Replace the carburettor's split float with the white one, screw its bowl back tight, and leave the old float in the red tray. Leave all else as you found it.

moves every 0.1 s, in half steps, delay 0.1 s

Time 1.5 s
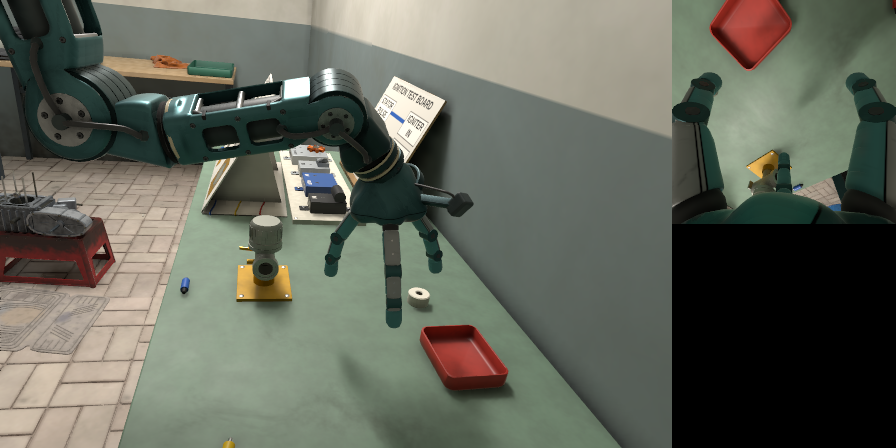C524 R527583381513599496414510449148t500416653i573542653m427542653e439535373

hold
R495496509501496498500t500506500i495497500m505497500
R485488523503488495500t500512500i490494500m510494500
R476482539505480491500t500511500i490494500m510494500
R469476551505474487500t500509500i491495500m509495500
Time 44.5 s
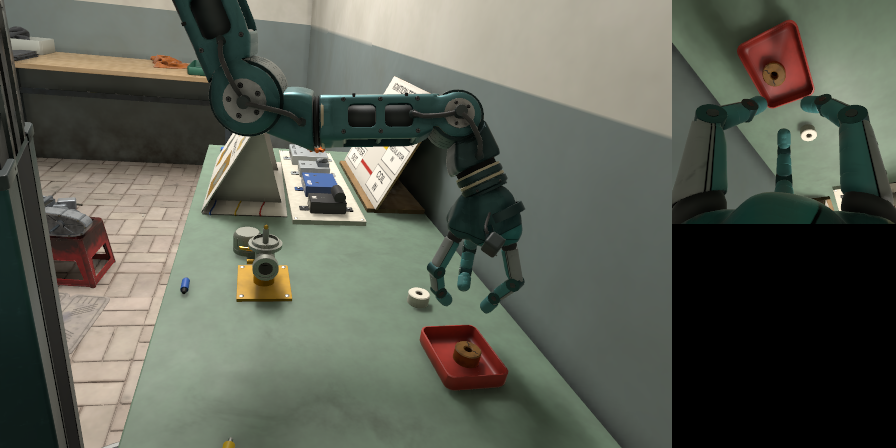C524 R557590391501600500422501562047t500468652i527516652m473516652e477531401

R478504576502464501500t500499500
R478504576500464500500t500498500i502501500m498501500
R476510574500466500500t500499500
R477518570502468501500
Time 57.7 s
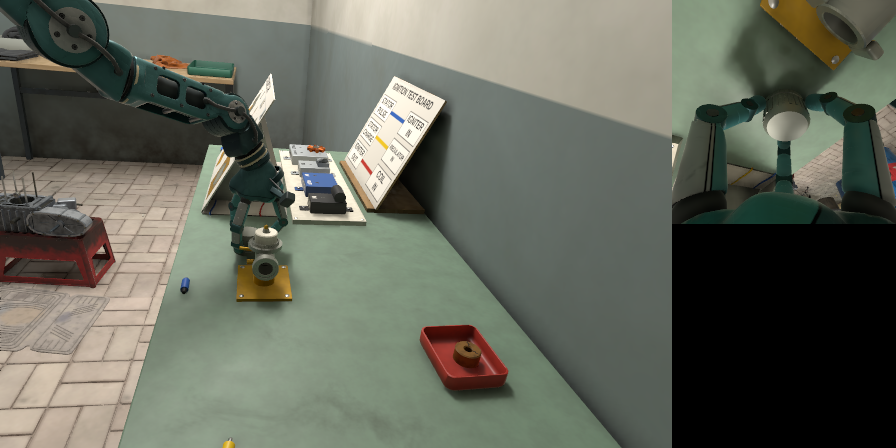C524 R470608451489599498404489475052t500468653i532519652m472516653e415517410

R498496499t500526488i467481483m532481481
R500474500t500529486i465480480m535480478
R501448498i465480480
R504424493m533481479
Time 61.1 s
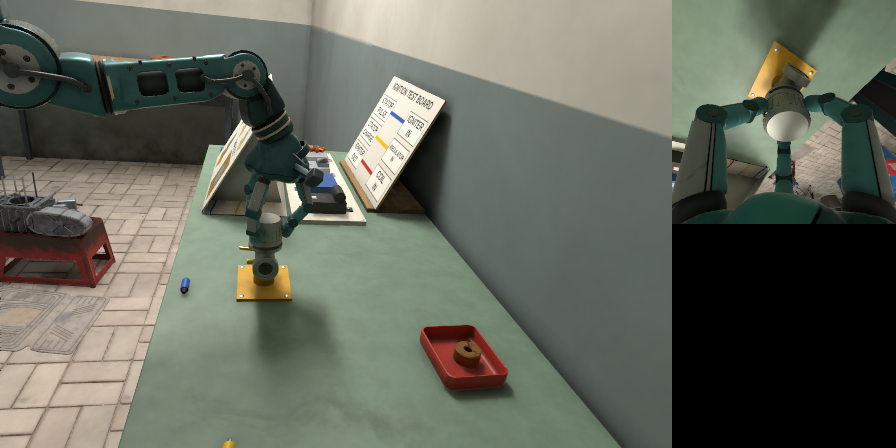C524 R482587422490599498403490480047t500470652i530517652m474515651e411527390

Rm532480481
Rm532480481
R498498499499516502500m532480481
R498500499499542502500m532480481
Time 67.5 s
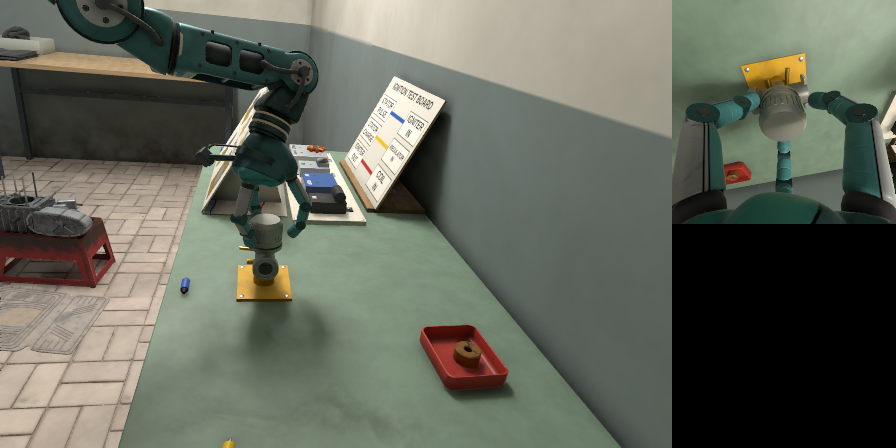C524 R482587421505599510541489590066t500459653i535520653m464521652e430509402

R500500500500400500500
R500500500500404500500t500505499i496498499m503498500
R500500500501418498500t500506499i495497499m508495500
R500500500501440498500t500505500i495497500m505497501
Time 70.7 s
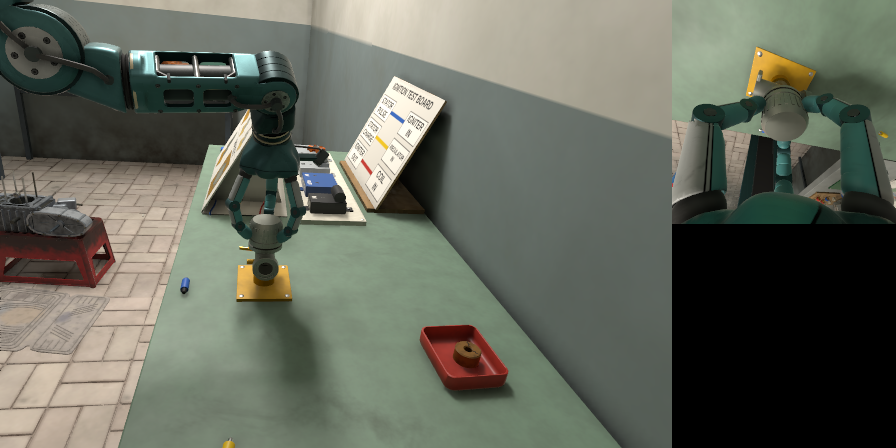C524 R481587421496599489483488402047t500467652i528516652m474515652e418524388

R505500503499596497500t500513496i484490494m516490493
R505500503499582497500t500503499i496497499m504498499
R504498502500560496500t500499500i501500500m499500500
R504500502499532497500t500498500m499501500
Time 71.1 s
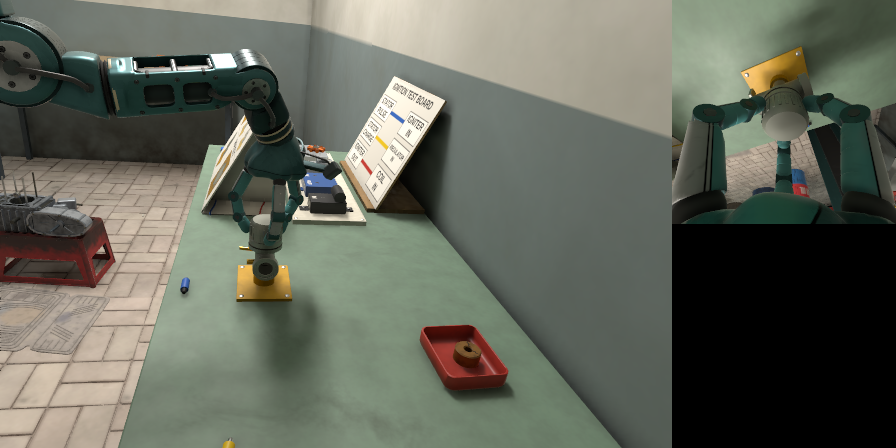C524 R481587421491599493431488429049t500467652i529517652m473515652e414526388

R504500502t500498500i501500500m498501500
Rt500498500i501500500m498501500
Rt500494500i504502500m493504500
Ri505503500
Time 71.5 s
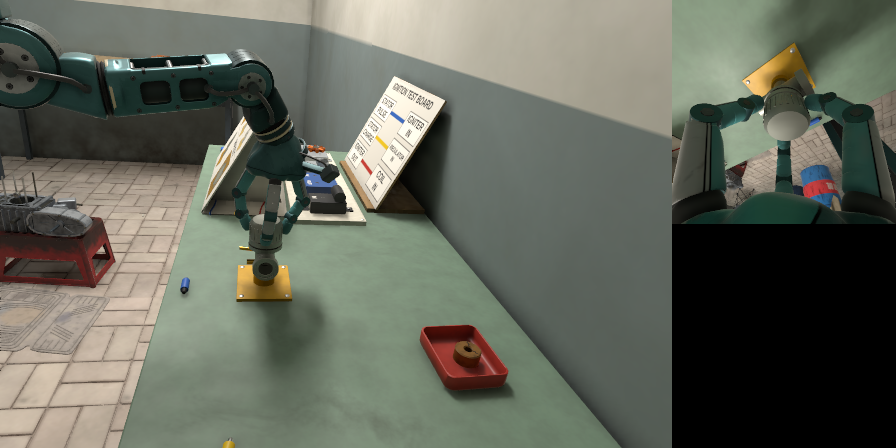C524 R482587422491599494421489440055t500464652i532518652m470517653e413527389

hold
R501500498498496499500t500499501i502501500
R500500500500474500500
R498500499500448500500
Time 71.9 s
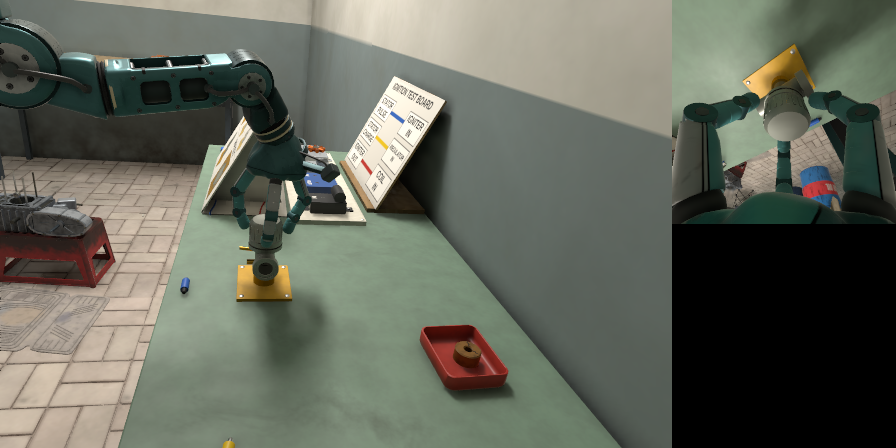C524 R482587422491599494422489439066t500459652i536521652m465520653e413527389

R498500499500424500500
R500500500500408500500
R502500501500400500500t500499500
R500500500502398501500
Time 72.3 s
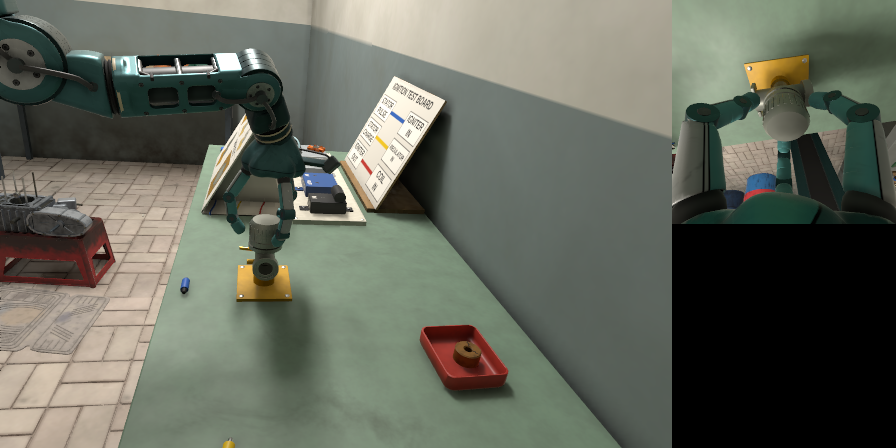C524 R482587422496599489472488405066t500459653i536521652m464521653e418524388

R500498500502398501500
R500498500500400500500
R500498500500400500500
R500500500500398500500
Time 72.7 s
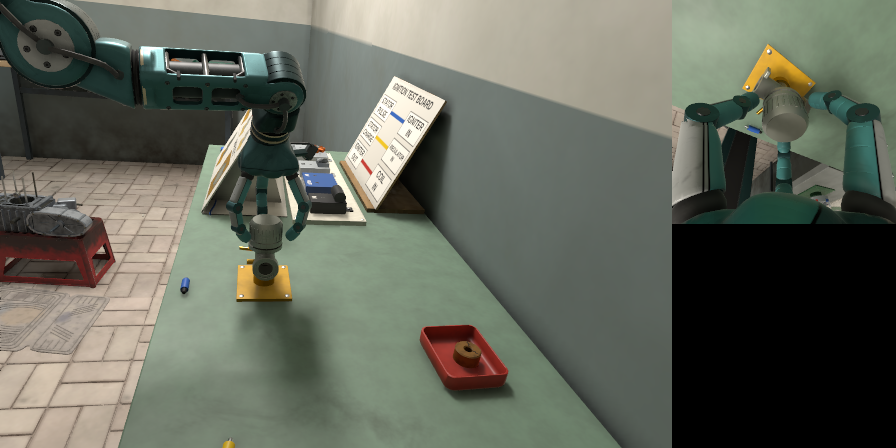C524 R482587422504599489537489408066t500458653i536521652m464521653e424519390

R500500500500398500500
R500500500499400502500
R500498500499400502500
R500498500500398500500
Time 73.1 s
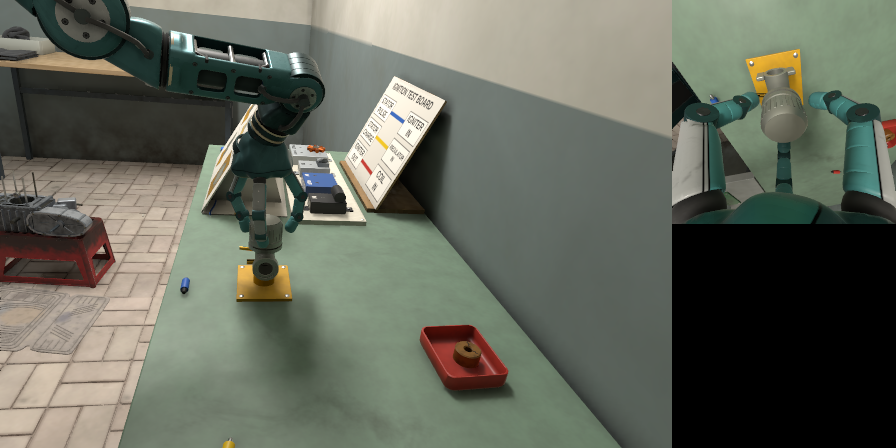C524 R482587422510599496594489468066t500458653i536521652m464521653e434508396

R498498499500398500500
R498498499499398502500
R500500500499400502500
R502500501500400500500
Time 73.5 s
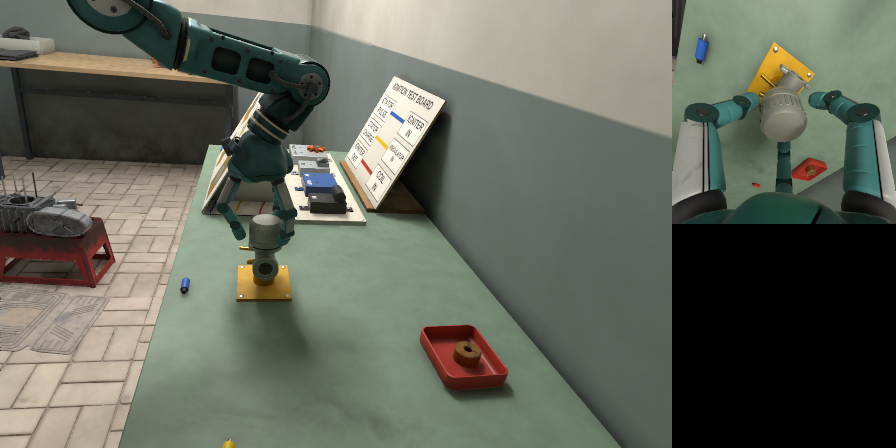C524 R482587421510599503593489534066t500458653i536521652m464521653e436504400

R500500500500400500500
R498500499498398499500
R500500500499398497500
R500500500500398500500
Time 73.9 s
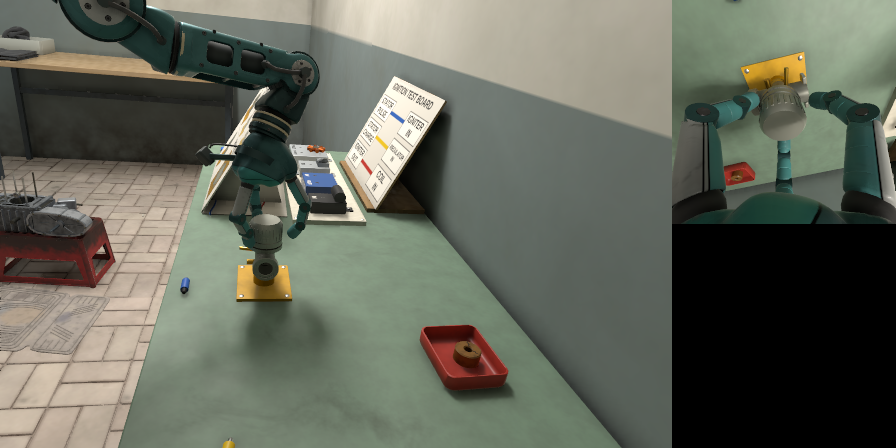C524 R482587421504599510536489593066t500458653i536521652m464521653e428511402

R500500500500398500500
R500500500500402500500t500503500i498499500m503499500
R500500500498416499500t500506500i493496500m504497500
R500500500498436499500i491495500
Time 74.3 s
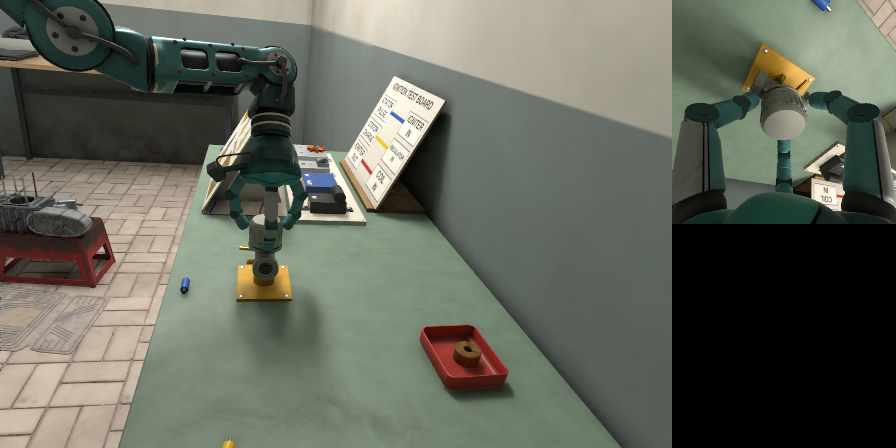C524 R482587422497599511471489595066t500459653i536521652m465520653e422518400

R500500500501464498500t500506500i496498500m504497500
Rt500505500i496498500m504497500
Rt500501500i501500500m504497500
Rt500511496i485492495m513493495
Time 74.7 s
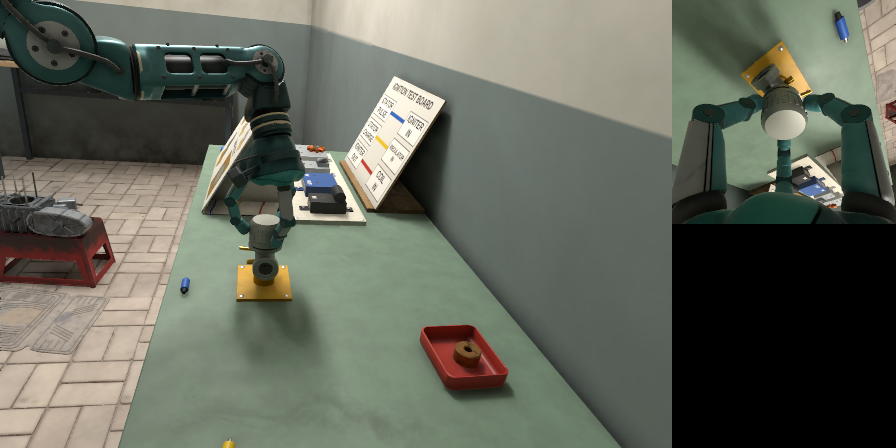C524 R482587421495599509443489582053t500465653i530517653m470518653e418521398

R500500500500504500500t500521491i473485487m524486488
R499500502500526500500t500524490i469482484m527485486
R499500502500552500500t500522491i472484486m524486488
R499500502500576500500t500521492i474485487
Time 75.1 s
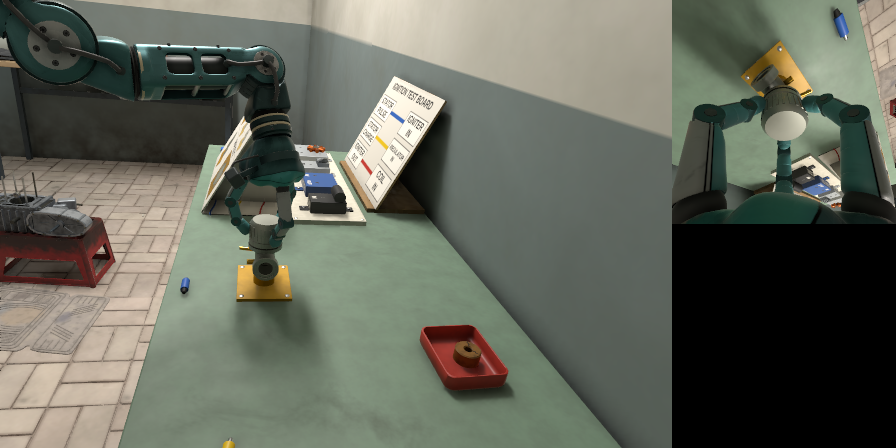C524 R482587421496599510455489589047t500467652i528516652m473516651e420519399

R499498502502594501500m523487489
R499498502502602501500t500520492i475486488
R499500502499602502500m522487489
R498500504499602502500
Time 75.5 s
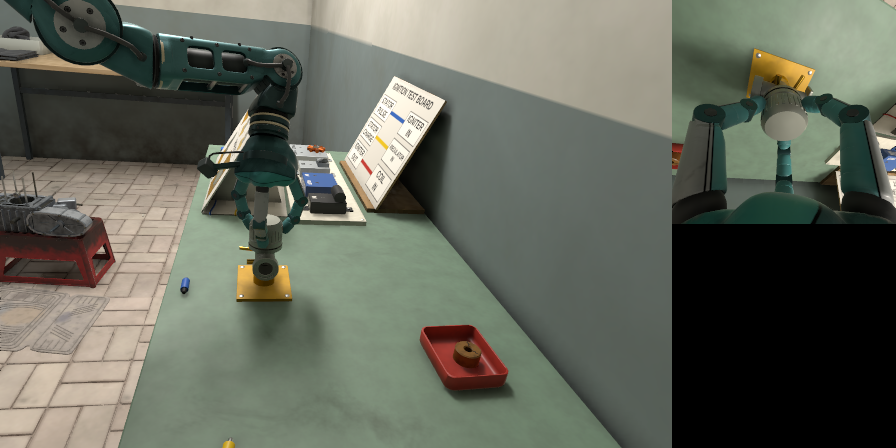C524 R482587421503599511512489599048t500467652i528516652m473516651e426514401

R498498504502602501500
R498498504502602501500
R498498504502602501500
R500498504502602501500
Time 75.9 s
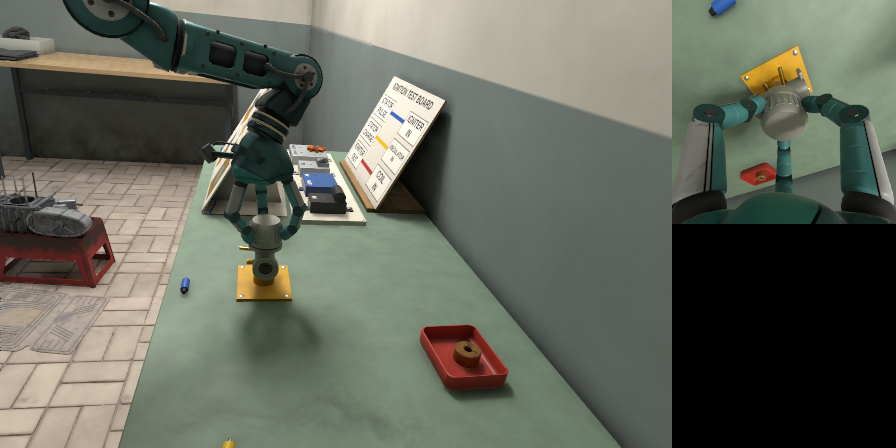C524 R482587421509599506577489563048t500467652i527516652m473516651e434505402

R500498504502602501500
R500500504500602500500
R500500504501600498500
R502498505503602499500
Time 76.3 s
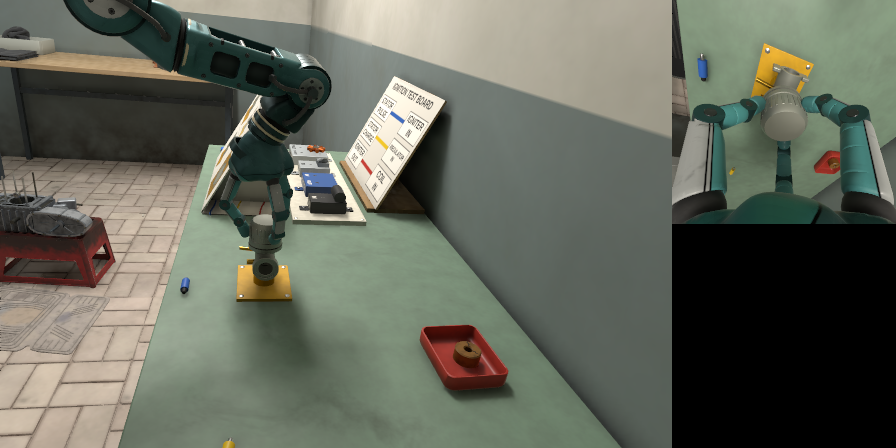C524 R482587421511599498599489492048t500467652i527516652m473516651e435506398

R502498505503602499500i475486488m524487489
R502500505501602498500
R502500505501600498500
R503498504501600498500
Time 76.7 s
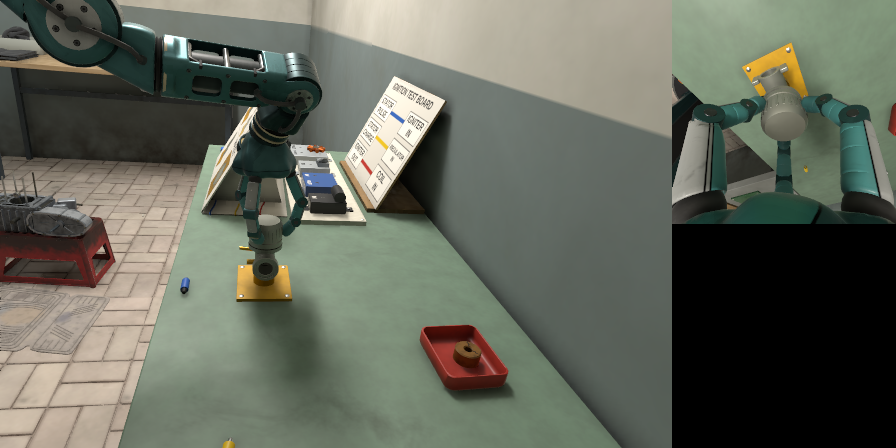C524 R482587421506599491566489425048t500467652i527516652m473516652e429515392

R503498504501602498500
R503500504499602497500
R503500504499602497500
R503498504499602497500i474486487
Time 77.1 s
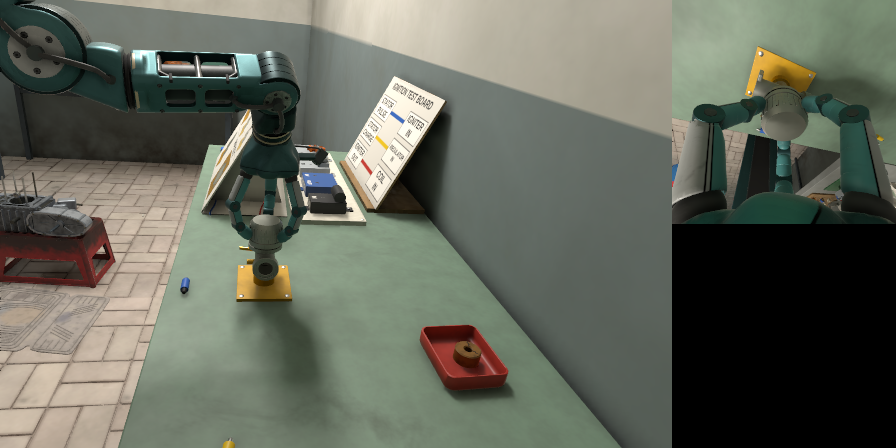C524 R482587421498599489496489401048t500468652i528516652m473516652e420523389

R504498502499598497500t500515495i480489491m519490492
R504498502499584497500t500505499i493496498m506496498
R504498502499566497500t500499500i500500501m499500500
R504498502499538497500t500499500i501500500m499501500
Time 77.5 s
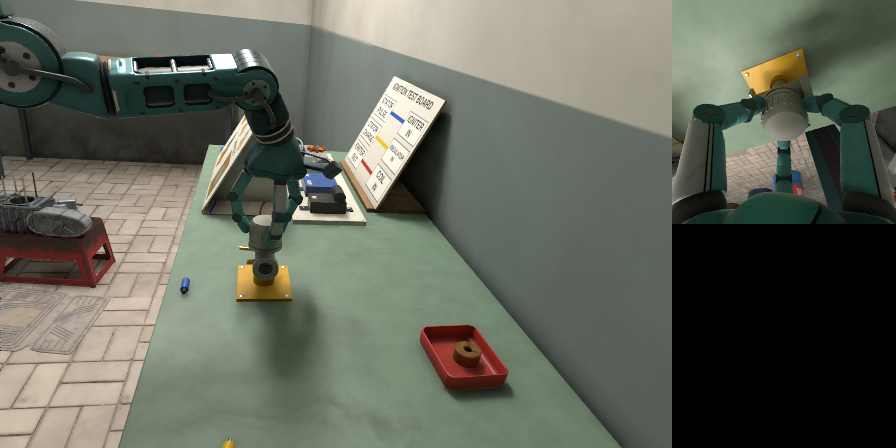C524 R482587421491599493433489427048t500467652i528516652m472516652e413527388

Rt500498500i501500500m499501500
Rt500497500i500500499m498501500
Rt500494500i503502499m495503500
Ri505503499m494503500
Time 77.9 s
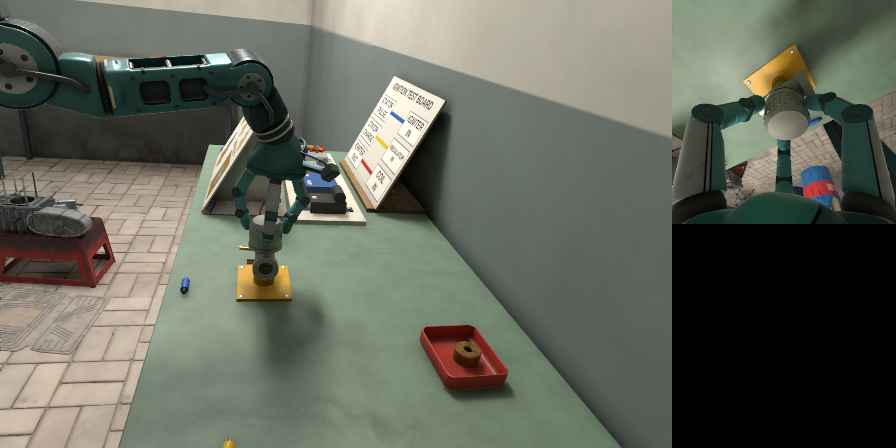C524 R482587422491599494421490439055t500464652i532518653m470517652e412527389

Rt500496501
Ri502501500
R499502497
Rt500499500
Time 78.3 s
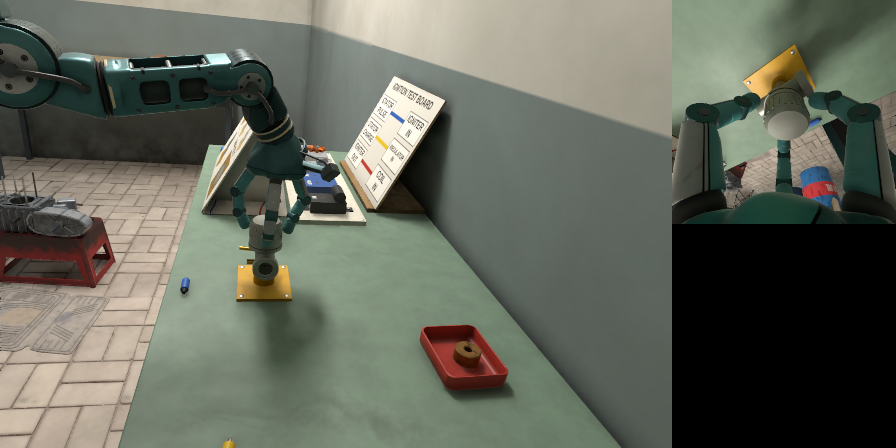C524 R482587422491599494421490439065t500459653i536521652m465520652e412527389

hold
hold
R498500499500476500500
R498500499500448500500
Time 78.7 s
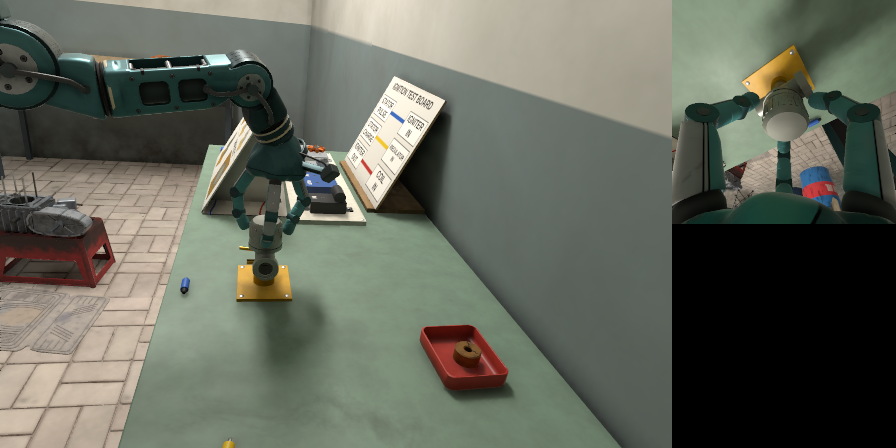C524 R482587422491599494423489438066t500459653i536521652m465520652e412527389

R500498500500422500500
R499498502499406502500
R502500501500400500500
R500500500502400501500
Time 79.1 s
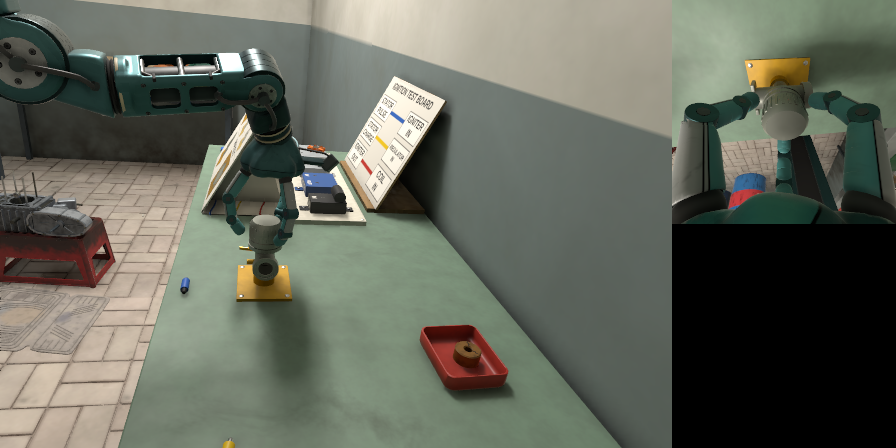C524 R482587421498599489482489402066t500459653i536521652m465520652e418524388

R500498500502400501500
R500498500500398500500
R500500500500398500500
R500500500500398500500
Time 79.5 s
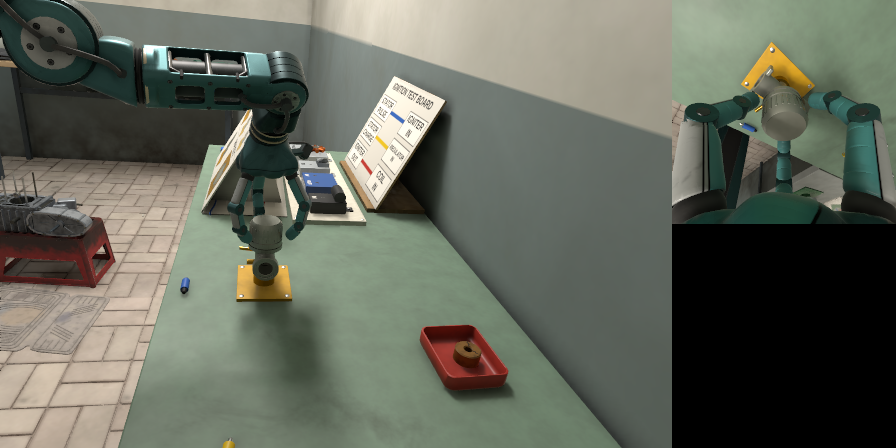C524 R482587421505599490546489412066t500459653i536521652m465520652e424519390

R500498500500400500500
R500498500499400502500
R500500500499398502500
R500500500500398500500
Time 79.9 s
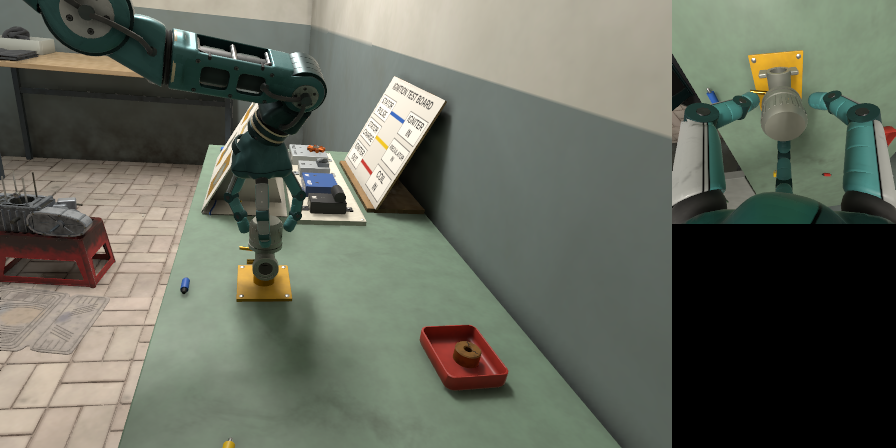C524 R482587421511599497597489477066t500459653i536521652m465520652e434508396

R500498500500398500500
R498498499500398500500
R498498499500398500500
R500500500499400502500
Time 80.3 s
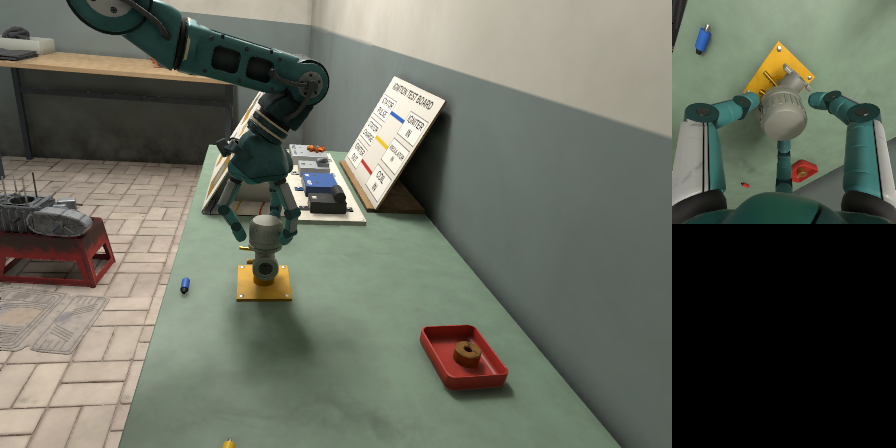C524 R482587421510599506585489551066t500459653i536521652m465520652e435506401

R502500501498400499500
R502500501498400499500
R498500499500400500500
R500498500500398500500
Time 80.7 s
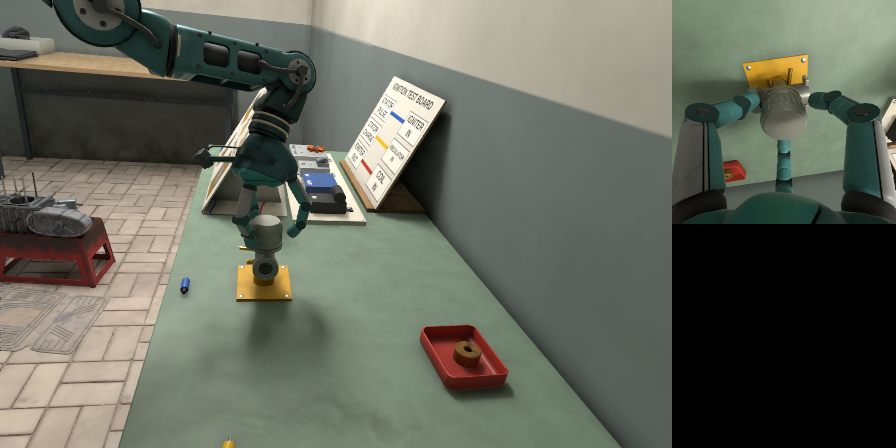C524 R482587421504599510536489593066t500459653i536521652m465520652e431509402

R500500500500398500500
R500500500498402499500t500503500i498499501m502499501
R500502500499416497500t500509500i494496501m507496501
R500502500501434498500t500512500i490494500m510494500
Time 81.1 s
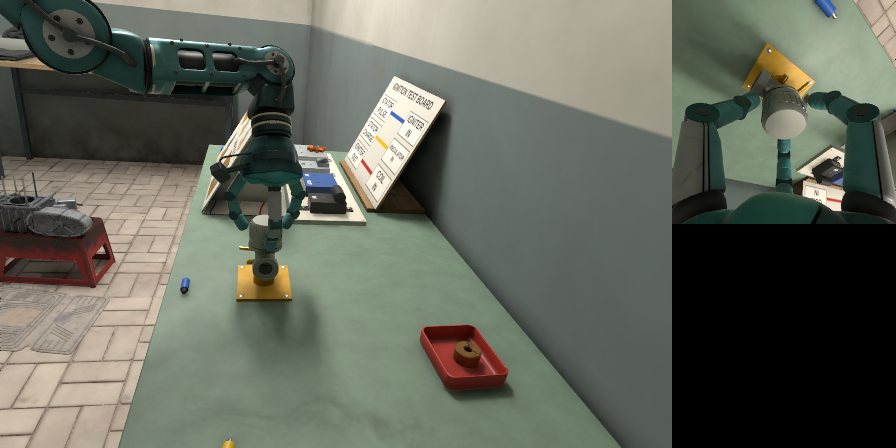C524 R482587421496599510458489590061t500462653i534520653m466519653e420519399

R500500500500464500500t500508498i490494497m510494497
R500500500500488500500t500517494i478487491m521488491
Rt500527488i467481482m532482482
Rt500529486i465480479m534480479
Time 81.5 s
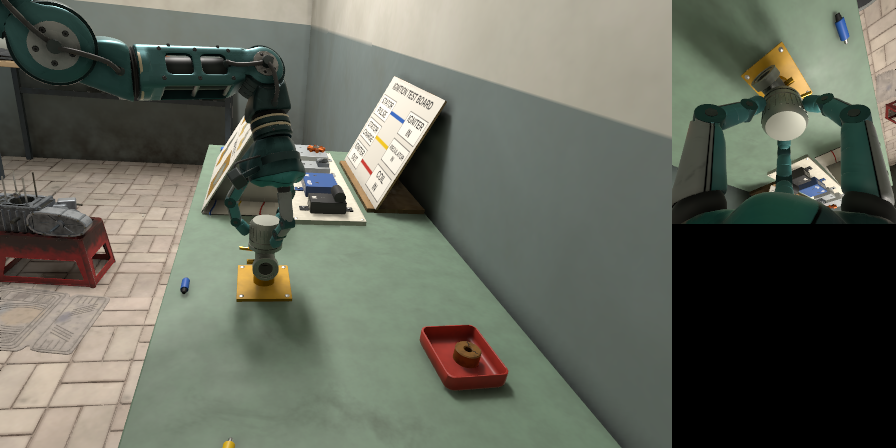C524 R482587421494599509443489582047t500468652i528516652m473516652e418521398

hold
hold
R501496503t500527487
R500494504
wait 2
R500496504500528500500
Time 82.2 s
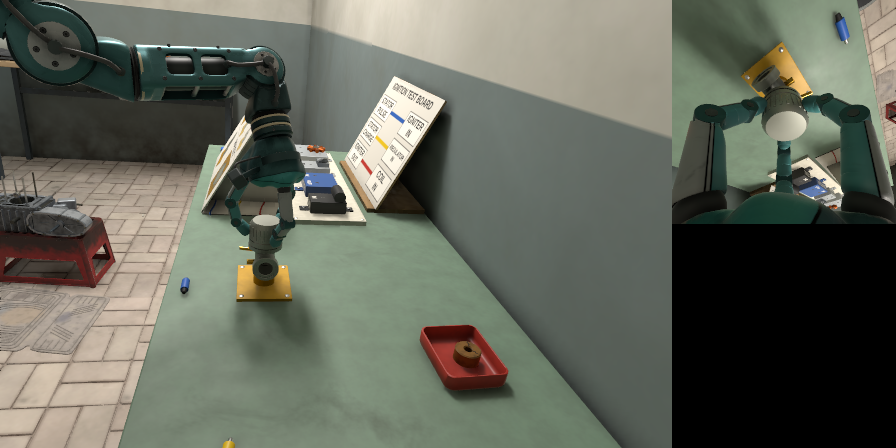C524 R482587421494599509444489582047t500469651i528516652m473516651e418521398

R498496504500558500500
R498496504501584498500
R498496504503602499500
R500496504502610501500
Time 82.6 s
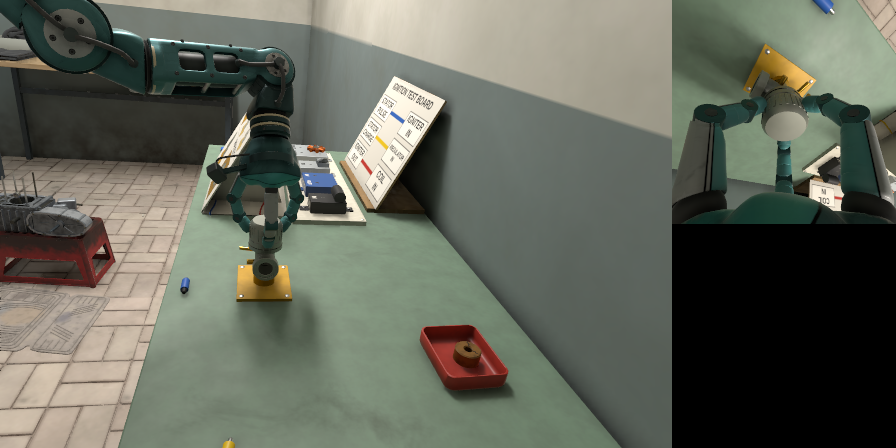C524 R482587421501599511497489599047t500468651i528516652m473516651e424516401

R499496506499610502500
R499496506500610500500
R499494506500610500500
R499494506502610501500
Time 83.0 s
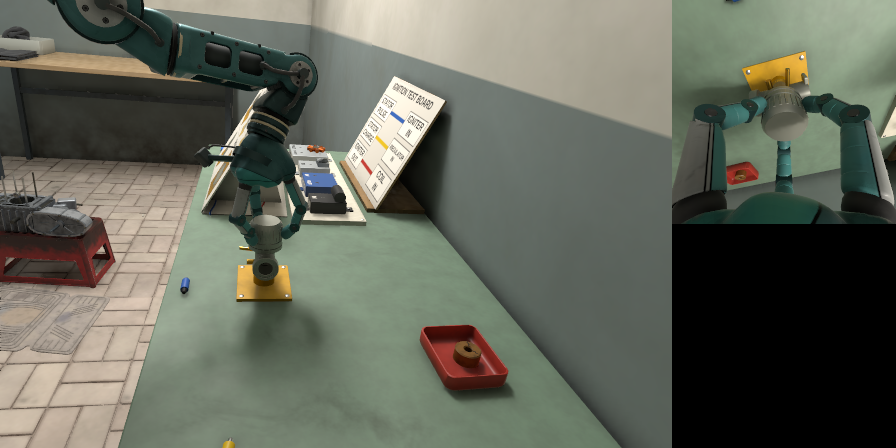C524 R482587421508599508563489577047t500468651i528516651m473516651e431508402

R501496507502610501500
R501494507502612501500
R502494505503610499500
R503496506503610499500
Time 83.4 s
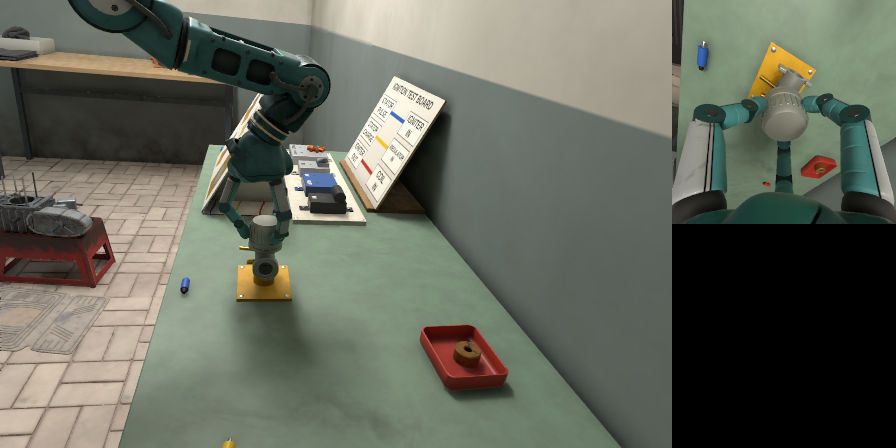C524 R482587421511599499599489506047t500469651i528516651m473516651e436505399

R503496506501610498500
R503496506501608498500
R503496506503606499500
R503494506503588499500
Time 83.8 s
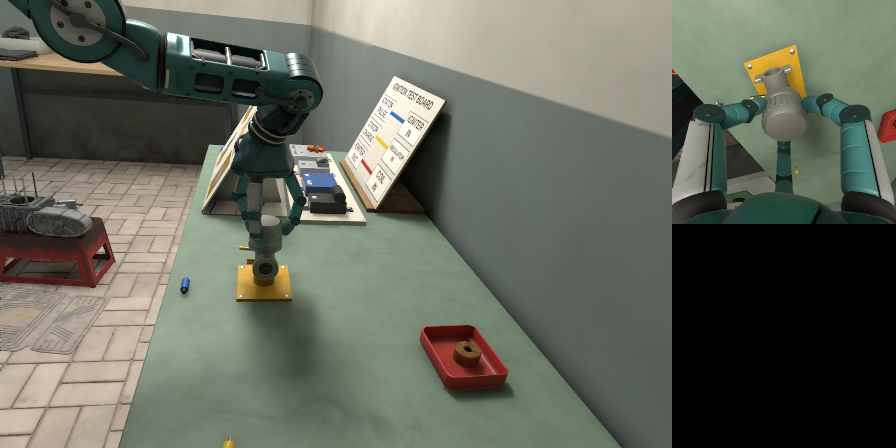C524 R482588421507599491573489432047t500469651i528516651m473516651e430513393

R503494504501570498500
R503494504501554498500
R503494504501544498500
R503494504501534498500
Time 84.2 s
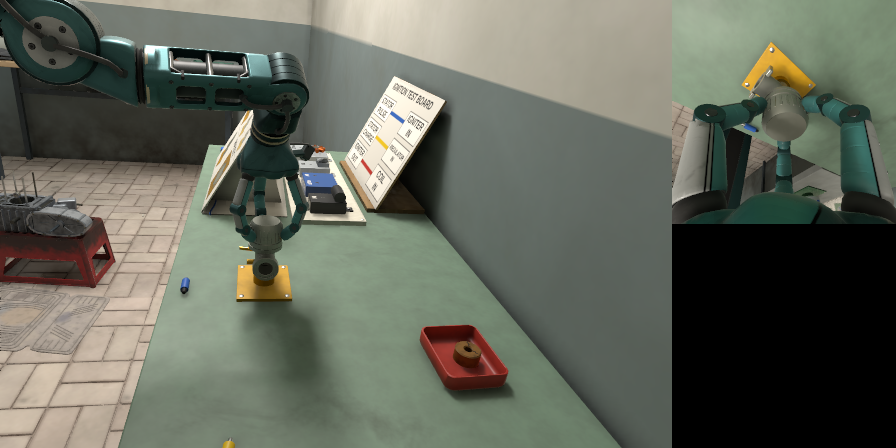C524 R482588421502599489528489405047t500469651i528516651m473516651e423520390

R503494504501528498500
R503494504501528498500
R503494504500528500500
R503494504500526500500
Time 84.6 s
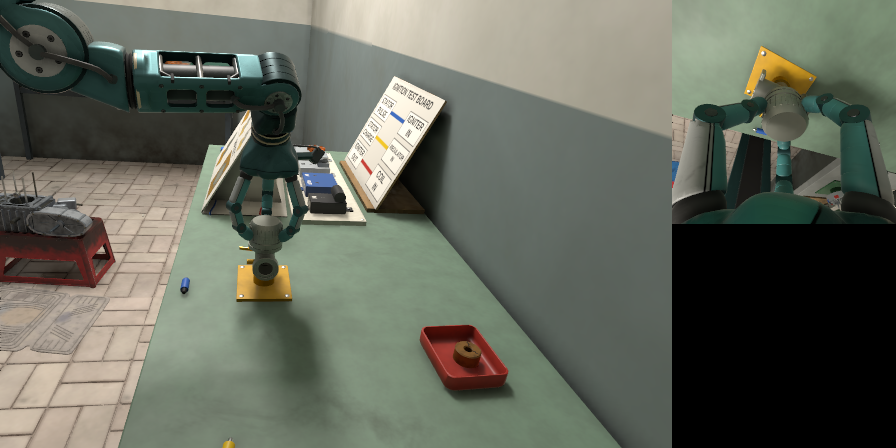C524 R482588421500599489508489401047t500469651i528516651m473516651e421522389

R503494504501526498500
R503494504501528498500
R503494504500528500500
R503494504498528499500
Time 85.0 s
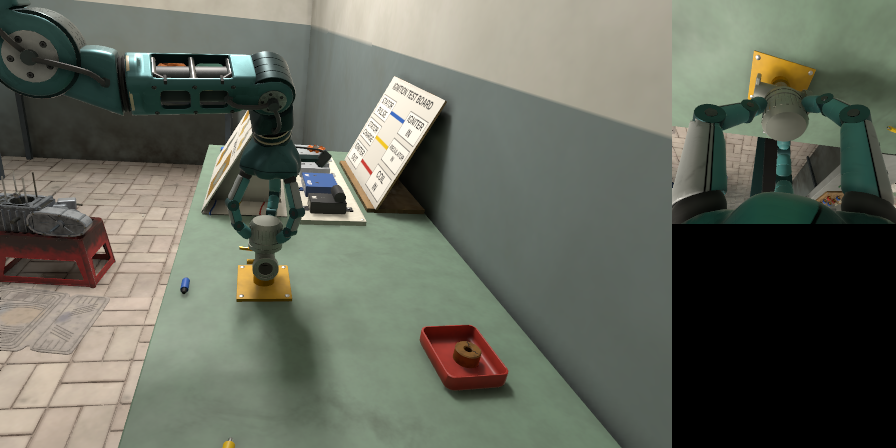C524 R482588421497599490489489401047t500469651i528516651m473516651e419523388

R503494504499528497500
R503494504501530498500
R503494504500530500500
R500500500500492500500
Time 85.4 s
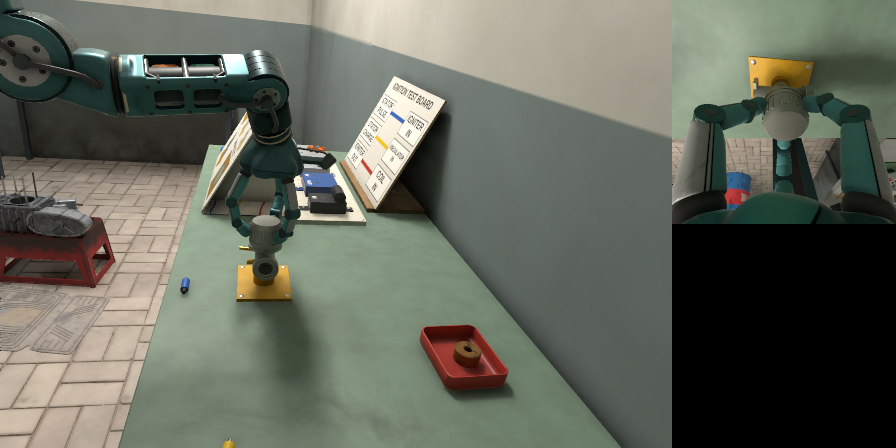C524 R482587422496599490473489404047t500469651i529517652m473516651e417524388

hold
hold
hold
hold
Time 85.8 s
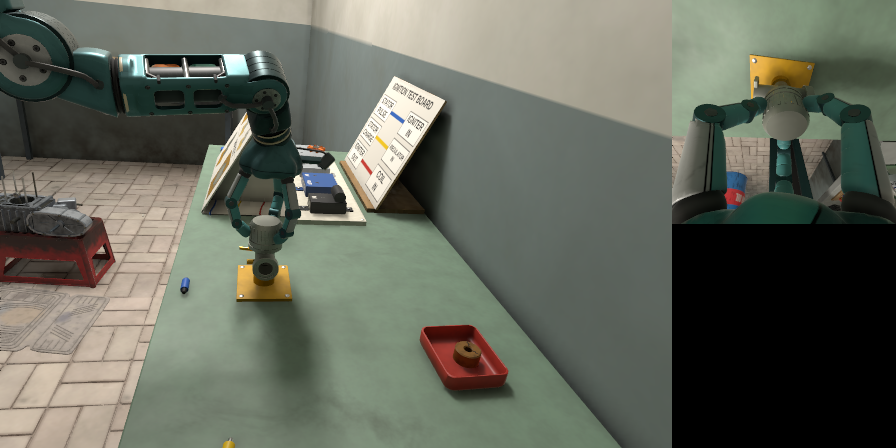C524 R481588422497599490478489403047t500469651i529517652m474515651e417524388

R504500500498504499500
R504500500498506499500
R504500500499508497500t500526489i465479479m532481481
R506500501499510497500
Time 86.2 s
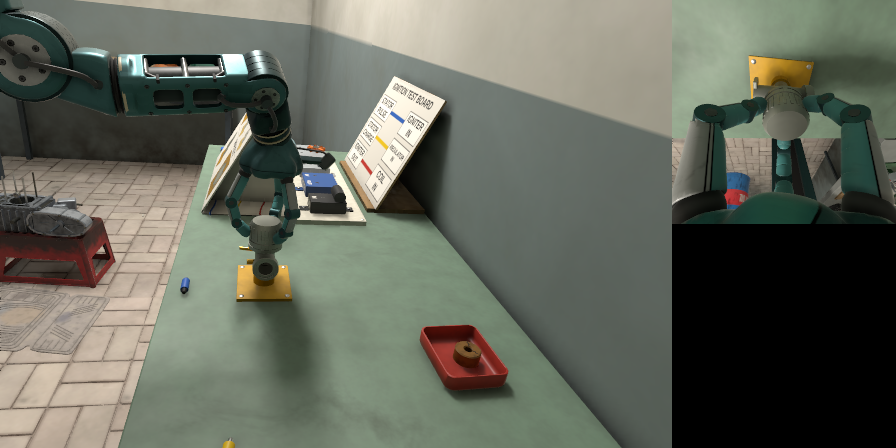C524 R481588422497599490474489404047t500469651i529517652m473515651e417525388

R506500501498508499500
hold
hold
R502502501500500500500
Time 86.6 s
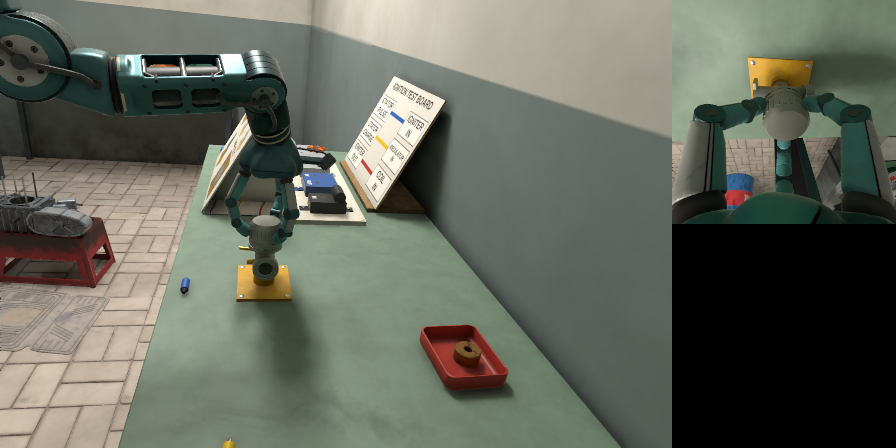C524 R481588422497599489473489404047t500469651i529517652m473515651e417525388

hold
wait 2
R504500500t500523491i469481484m529484485
R505500498498502499500t500510497i486492495m513493495
Rt500499500i500500501m500500501
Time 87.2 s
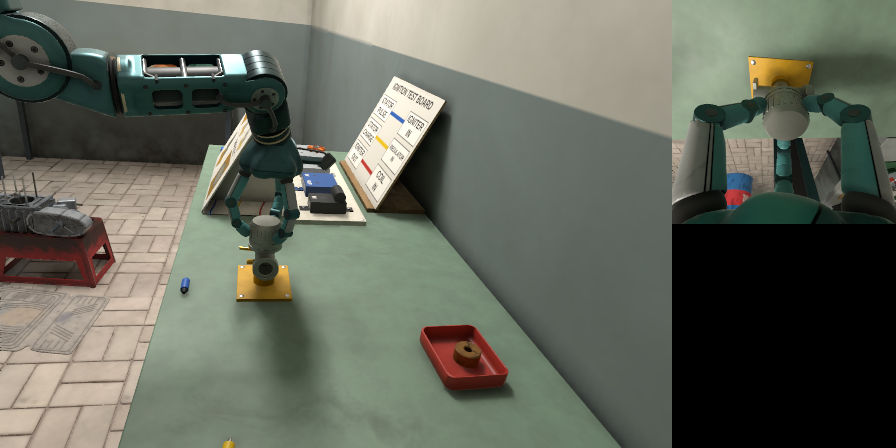C524 R481587422497599490474489404047t500469651i529517652m473516651e417525388

R504496500t500499500i501500500m499500500
R505478498t500498500i501501500m499501500
R501454498t500498500i501501499m500500499
R488434493503500495500t500496500i504502500m498501499
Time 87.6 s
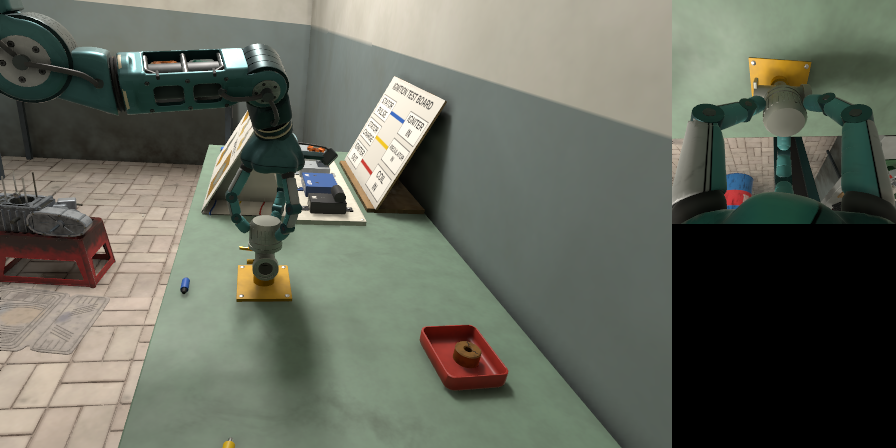C524 R482582422497599489473489404053t500466652i531518652m470518652e417525388

R469428485508500490500t500497500i502501500
R447444476511500483500t500492500i507504500m492504500
R430462466515498476500t500496501i503501501m496502501
R423472462516498475500t500492501i507504500m493504501
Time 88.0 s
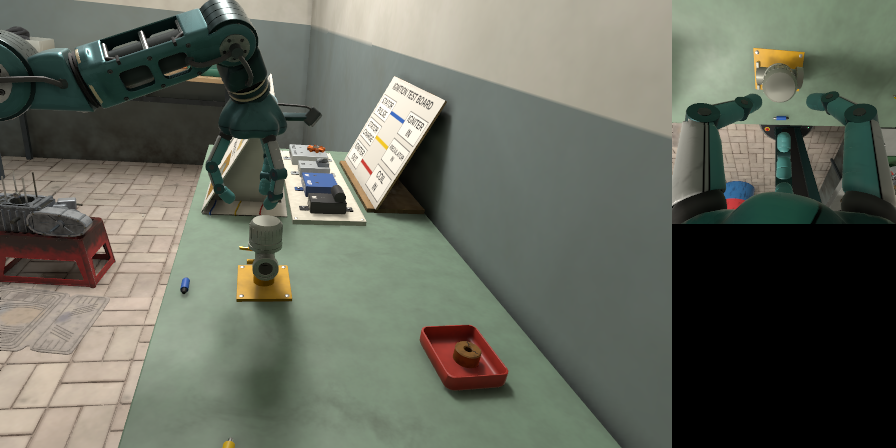C524 R473570417511599498473501404065t500459652i536521652m465520652e402533382

R423476462518498476500t500497500i502501500m497502500
R425476463518498476500t500494500i505503500m494503500
R429478468516500475500
R443482475513500480500
